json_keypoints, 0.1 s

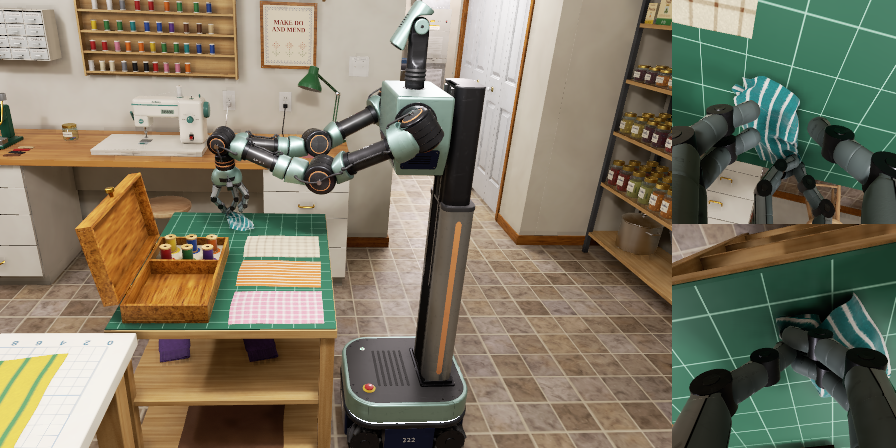R 665 -47 894, 1 20 -98, -99 13 1, 0, tips 0 1 143, 12 7 146, -12 13 145. L 627 59 945, -7 -18 -98, 98 16 -10, 36, tips 0 27 146, 12 -26 147, -12 -26 146. Base. Camera 413 1663 1582, -7 -92 -40, -100 6 3
{"right": {"points": [663.9, -71.4, 1011.8, 675.3, -48.7, 894.1, 655.4, -46.1, 894.4], "thumb": [0.0, 0.5, 142.7], "index": [11.5, 6.9, 145.6], "middle": [-11.5, 12.7, 145.1]}, "left": {"points": [635.6, 79.9, 1062.6, 654.5, 63.3, 942.0, 599.7, 54.2, 947.6], "thumb": [0.0, 27.0, 145.6], "index": [11.5, -26.0, 146.5], "middle": [-11.5, -25.9, 146.4]}, "base": [0.0, 0.0, 0.000]}

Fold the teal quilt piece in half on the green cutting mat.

{"right": {"points": [664.3, -71.3, 1011.6, 675.7, -48.6, 893.9, 655.9, -46.0, 894.2], "thumb": [0.0, 8.0, 138.6], "index": [11.5, -0.3, 141.8], "middle": [-11.5, 7.6, 142.9]}, "left": {"points": [635.9, 79.8, 1062.3, 654.8, 63.2, 941.6, 599.9, 54.1, 947.3], "thumb": [0.0, 27.1, 145.6], "index": [11.5, -25.6, 146.4], "middle": [-11.5, -26.1, 146.3]}, "base": [-1.3, -0.1, 0.000]}
